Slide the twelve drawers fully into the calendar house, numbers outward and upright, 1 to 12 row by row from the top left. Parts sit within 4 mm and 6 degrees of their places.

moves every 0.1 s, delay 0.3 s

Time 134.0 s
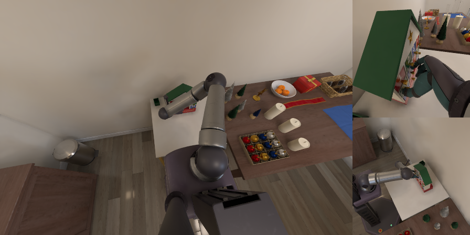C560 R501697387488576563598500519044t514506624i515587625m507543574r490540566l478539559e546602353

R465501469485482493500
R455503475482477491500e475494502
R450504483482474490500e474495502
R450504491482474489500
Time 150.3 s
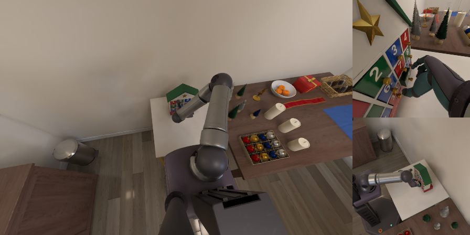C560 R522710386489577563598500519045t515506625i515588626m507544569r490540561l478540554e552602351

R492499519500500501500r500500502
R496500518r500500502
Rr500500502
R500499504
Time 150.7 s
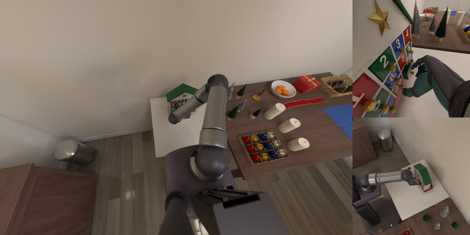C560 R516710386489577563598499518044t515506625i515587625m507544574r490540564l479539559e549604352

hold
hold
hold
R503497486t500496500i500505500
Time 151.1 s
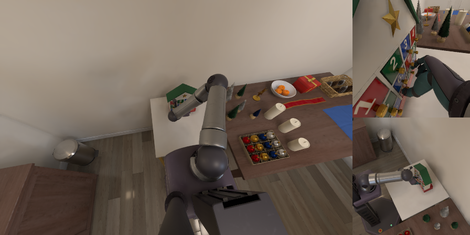C560 R515710390488577563598500518044t515506625i515586625m507544574r490540566l479539559e548604352

R506494472t500491500i500510500
R509488456
R511483447e508493497
R512478443e508492496
R512476443e508493496
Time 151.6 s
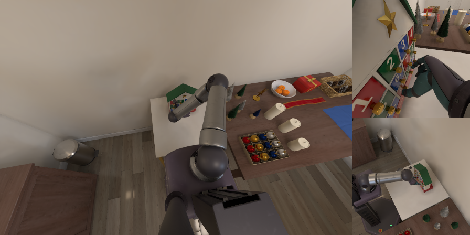C560 R516709387488577563598500519051t515502625i515592626m507544574r490540566l479539559e549603352

R510475448
R509477456
R506484470
hold
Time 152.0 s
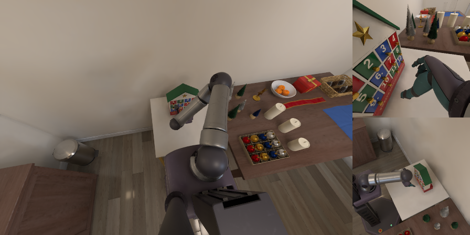C560 R519703370488577563598500519058t515497625i515596625m507544574r490540566l479539559e552600351

hold
hold
hold
hold
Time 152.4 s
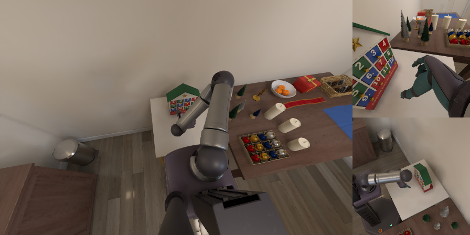C560 R521697359488577563598500519058t515497625i515596625m507544574r490540566l479539559e553598351

hold
hold
hold
hold
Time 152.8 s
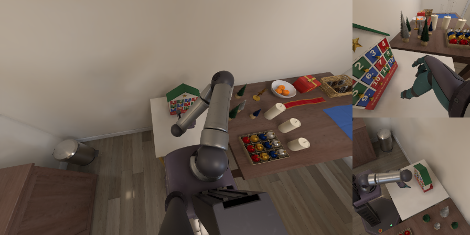C560 R521697358488577563598500518058t515497625i515596625m507544574r490540566l479539559e553598351

hold
hold
hold
hold
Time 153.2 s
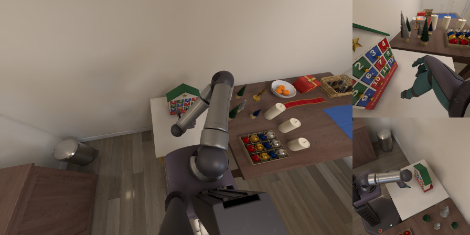C560 R521697358488577563598500518058t515497625i515596625m507544574r490540566l479539559e553598351

done
